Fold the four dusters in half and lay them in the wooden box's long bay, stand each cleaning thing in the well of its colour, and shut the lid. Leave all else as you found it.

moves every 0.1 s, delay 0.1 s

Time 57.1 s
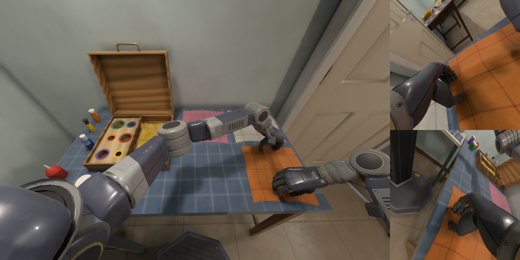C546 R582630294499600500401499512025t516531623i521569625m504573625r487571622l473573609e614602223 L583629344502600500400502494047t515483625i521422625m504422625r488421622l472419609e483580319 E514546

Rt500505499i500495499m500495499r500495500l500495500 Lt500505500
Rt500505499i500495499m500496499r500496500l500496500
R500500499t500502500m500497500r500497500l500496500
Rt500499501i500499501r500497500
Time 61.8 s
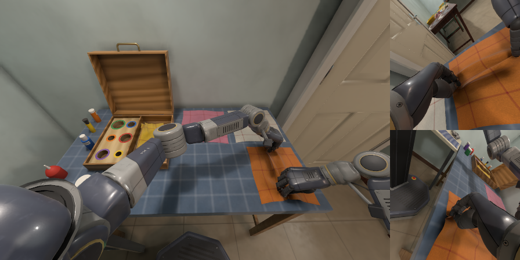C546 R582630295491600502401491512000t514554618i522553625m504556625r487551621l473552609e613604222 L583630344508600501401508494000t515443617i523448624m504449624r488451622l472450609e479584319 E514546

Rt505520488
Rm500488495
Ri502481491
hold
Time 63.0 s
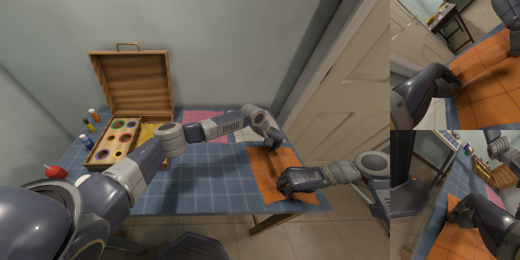C546 R581629295491600502401491512000t511554618i521545621m503558627r487550621l472551609e613604223 L583629343508600500401508494000t515443617i523448624m504449624r488451622l472450609e479583319 E514546

R499488499 L498488499
R499490499 L499489499
Lt504485490i496517492m501507497r500498500l500498500
R498498499 L499498499t503492494i497512495m500505498
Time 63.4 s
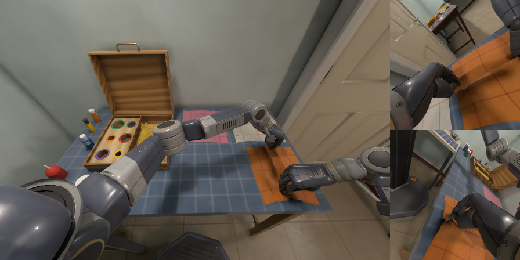C546 R582624295491600502401491512000t511554618i521545621m503558627r487549621l472551609e614602224 L583624344508600501401508494000t515443617i523448624m504449624r488451622l472450609e479581320 E514546

Rr500502500l500501500 Lt501499498i498508497m500503499l500498500
Rt507516491i499493497m501487494 Lt500506502i498504500m500501500
Rt506513492i500495498m501488494l500502500 Lt500508502i500503500m500499500r500499500l500499500
R499500500t505503498i501500501m501491496r500503500l500503500 Lt499511503i499500501m500497501r500497500l500497500
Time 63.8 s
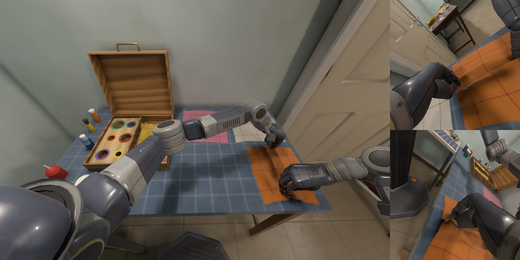C546 R581624295491600502401491512000t511554619i520546622m503558627r487551621l472552609e614602224 L583624344508600501401508494000t515447618i523447626m504450624r488449622l472447609e479581320 E514546

R499500500500500499500t503487503i502510503m501499498r500508500l500505500 L499500499t498518504i500493502m499491502r500492500l499493500
Rt502480505i501514504m501502499r500509500l500508500 L499500499500500501500t498520504i500491502m499490502l500493500
R499499500500500499500t502480504i501513503m501504499r500508500l501506500 Lt498517503i501492500m500490501r500492500l500494500
Rt502484503i501511502m500505500r500506500l500507500 L498500499t500509501i499494499m501494500r500493500l500493500
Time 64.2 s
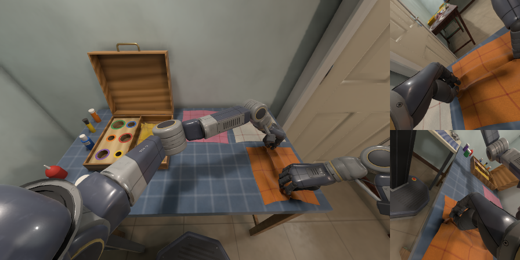C546 R581624295492600501401492512000t512546620i522553624m504558625r487557621l472557609e614602224 L583624344508600500400508494005t513462621i524441628m503443625r488443622l472442609e479581320 E514546

R499500499500500499500t501491501i500506500m500505500r500505500l500507500 Lt501506501i499494499m501494500r500493500l500493500
R499500499t501494501i499506500m500505500r500505500l500507500 L498500500500500501500t501504501i498495499m500495500r500495500l501493500
R499500500500500499500t501494501i499506500m500506500r500506500l500507500 Lt501506501i499495499m500494500r500494500l501493500
Rm500505500l500505500 L499500499t501504501i499496499
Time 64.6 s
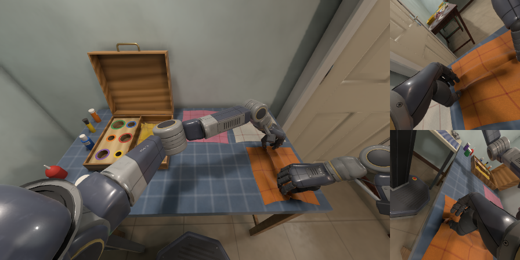C546 R581624295493600501401493512020t514529623i522564626m504564625r487565621l473566609e615602224 L583624344507600500400507494022t514472622i523434627m504435625r488435622l472433609e480581320 E514546

R499500500500500499500t500495501i500505500m500505500r500505500l500505500 Lt501506501i500494500m500495500r500494500l500494500
Rt501496500i499504499m500504500r500504500l500504500 L499500499500500501500t501503501i499496499
R499499499500500499500t501495500i499505499m500505500r500505500l500505500 Lt501505501i499495499m500494500r500494500l500495500
Rt501495500i499504499m500505500r500505500l500505500 Lm500496500r500496500
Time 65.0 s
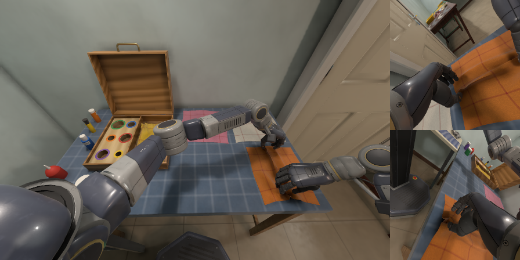C546 R582624295494600501401494512032t514524624i522571626m504570625r487571621l473573609e615601224 L583625344506600500400506494034t515478624i522429626m504429625r488428622l473426609e480580320 E514546

R499500500500500499500t500495500i500505500m500505500r500505500l500505500 L498500499t500506500i500495500m500494500r500495500l500495500
Rt500495500i500504500m500504500r500504500l500504500 L498500499500500501500t500504500l500496500
Rt500494500i500505500m500505500r500505500l500505500 Lt500506500i500495500m500495500r500495500l500494500
R499500499500500499500i500504500m500504500r500504500l500504500 Li500496500
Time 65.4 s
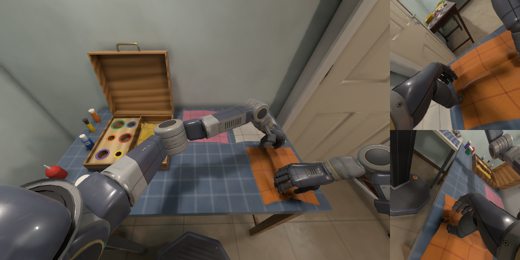C546 R582624295495600501401495512045t515517624i521577625m504577625r487577621l473579610e615601225 L582625344504600500400504494046t515484624i521423625m504422625r488422622l472420609e481580320 E514546

Rt500495500i500505500m500505500r500505500l500505500 Lt500506500i500494500m500495500r500494500l500495500
R499499500t500496500i500505500m500504500r500504500l500504500 L499500499500500501500
R499499500500500499500t500495500i500505500m500505500r500505500l500505500 Lt500505500i500495500m500495500r500495500l500496500
R499500500t500495500i500504500m500505500r500505500l501502500 Lt500504500i500496500m500496500r500496500l501499500
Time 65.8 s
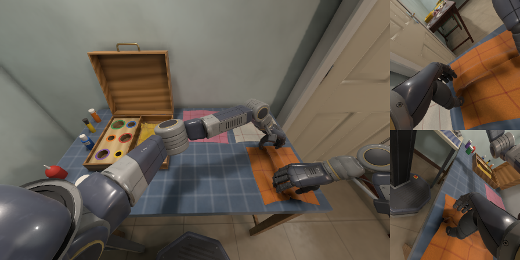C546 R582625295496600501401496512057t515511624i521583625m504583625r487583621l472586610e615601225 L583625343503600500400503494057t515490624i521417625m504417625r488416622l472414609e481580319 E514546

Ri500503500m500503500l500502500 Ll500498500
Ll500498500
hold
hold
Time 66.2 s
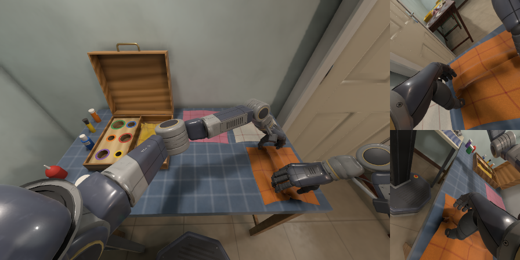C546 R582625295497600501401497512064t515507624i521586625m504586625r487587621l472589609e615601225 L582625344503600500400503494064t515493624i521414625m504414625r488413622l472411609e481580319 E514546

R499500499499500498500 L498500499500500499500
R498500499499500496500 L498501499500500498500
R497501500499500494500 L498501500500500496500
R496502500500500493500e504493504 L498501499501500495500
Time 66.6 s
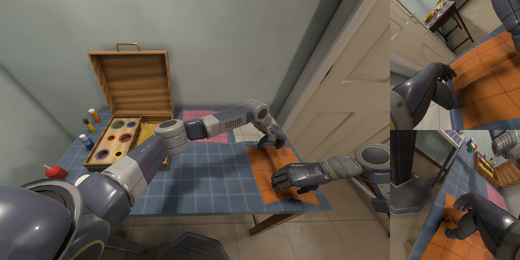C546 R582625295501600500401501512064t515507624i521586625m504586625r487587621l472589609e616600226 L582626344505600500400505494064t515493624i521414625m504414625r488413622l472411609e480581320 E514546

R495502499500499492500 L497502499501500494500
R496502499499500492500 L498502499500500493500
R496502500499500492500 L498502499500500494500
R496502500499500492500 L498501500501500494500
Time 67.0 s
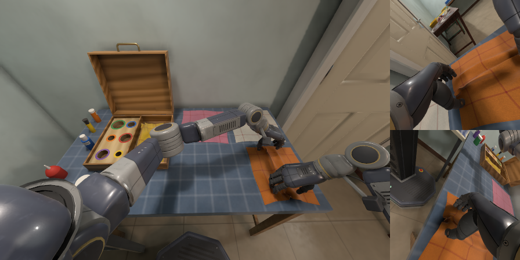C546 R581626295513599498401513511064t515507624i521586625m504586625r487587621l472589609e617597228 L582627344514599501401514494064t515493624i521414625m504414625r488413622l472411609e475586320 E514546

R496501499499500494500 L498501499501500495500
R497501499499500496500 L498500499500500497500
hold
L499499500500500499500
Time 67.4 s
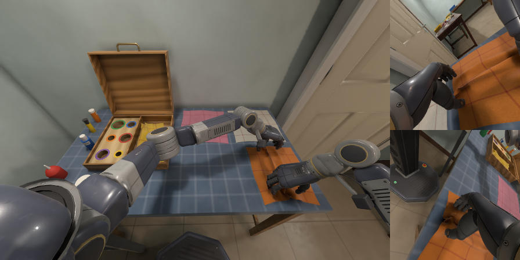C546 R580627295521598497403521511064t515507624i521586625m504586625r487587621l472589609e618596230 L582627344520598501402520494064t515493624i521414625m504414625r488413622l472411609e473588320 E514546

hold
hold
hold
R499500499 L499500499
R499501499 L499501499
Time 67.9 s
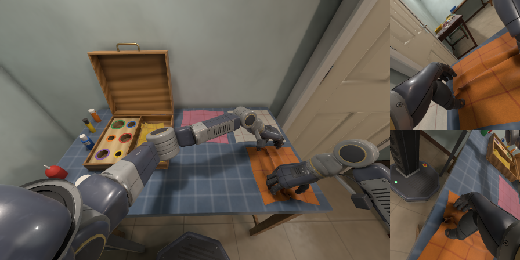C546 R580627295520598497403521511064t515507624i521586625m504586625r487587621l472589609e618596230 L582627344521598501402521494064t515493624i521414625m504414625r488413622l472411609e473589320 E514546

R500501500 L499502499
R500501500
R499502499 L499502499
R500502499
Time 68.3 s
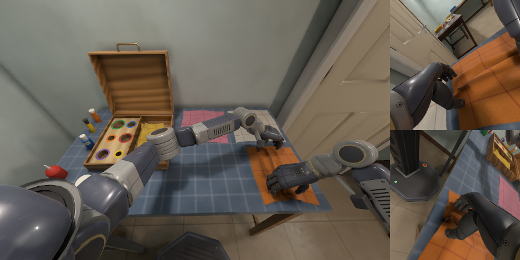C546 R580628295520598497403521511064t515507624i521586625m504586625r487587621l472589609e618596230 L582628344521598501402521494064t515493624i521414625m504414625r488413622l472411609e473589320 E514546

R500503499500500499500
Rm501501500
R496502499 L496502499
R492502499m501502500 L493502499
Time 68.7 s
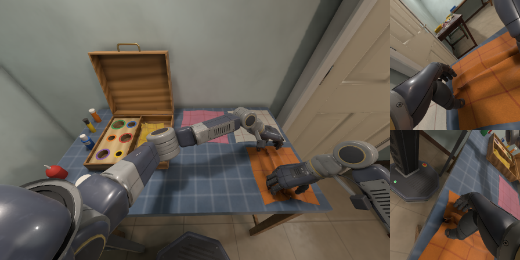C546 R580628296520598497403520511063t515507624i521585625m504586625r487587621l472589609e618597229 L582628344520598501402520494064t515492624i521414625m504414625r488413622l472411609e473589320 E514546

R490502499i500503500 L491502499
R488502499 L490502499t501504501
R487502498i501507500m500504501 L489503499
R487502498i501509500m500505501 L489503499t501507500
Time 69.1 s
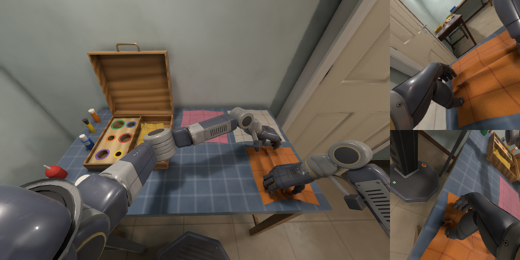C546 R576628295521598497403521511060t515507624i520581625m504584624r487587621l472589609e617597231 L579628344521598502402521494058t515487625i521414625m504414625r488413622l472411609e469590320 E514546

R487503498i501510500m500506501 L489503499t501510500
R487503499i501511500m500507501 L489503499t501512500
R487503499i501512500 L489504499t500512499
R486503499i501514500m499509501 L489504499t500513499
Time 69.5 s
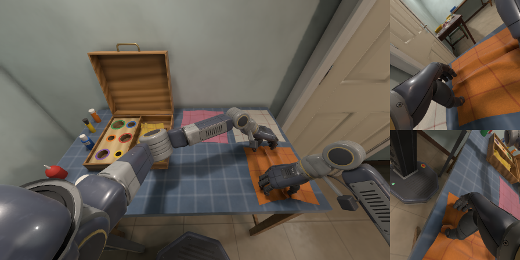C546 R573628295521598497403521512060t515507624i521581625m504583624r487587621l472589609e616598232 L576628344521598502402521494059t516488625i521414625m504414625r488413622l472411609e466591321 E514546

R486504498i501515500m499509502 L488504500t500513499
R487504498i501516500m499510502 L489504500t500513499
R490504499i502517500m500510502 L492504499t500513499
R493504499i502518499m500511501 Lt500513499
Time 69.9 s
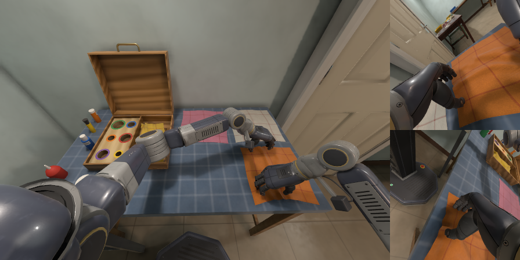C546 R569628295521598498403521512061t515507624i521581626m503584625r487587621l472589609e616599234 L573628344521598502402521494062t515491624i521414625m504414625r488413622l472411609e463593321 E514546

Ri502519498m501511501 Lt500513499
Ri502520498m500512501 Lt500513499
Ri502520498 Lt500513499
Ri502519498m500512501
Ri501520497
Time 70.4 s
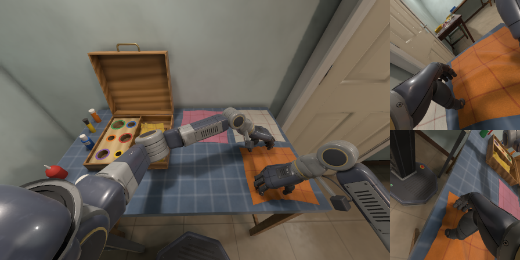C546 R569628296520598498403520512063t515507624i521584626m504586625r487587621l472589609e616599234 L572628343521598501402521494064t515493624i521414625m504414625r488413622l472411609e462593321 E514546

Lt501513499i500499500m500499500r500499500l500499500
R495502499499499500500t500499500i501520497m501513500r501501500l500501500 L497502500500500501500t501512499
R496499499500499502500m501512500r501500500 L497498500499500503500i500498500m500498500r500498500l500498499
R498496499500499504500t500498500i501514497m501512500r500502500l500502499 L499496500499500505500
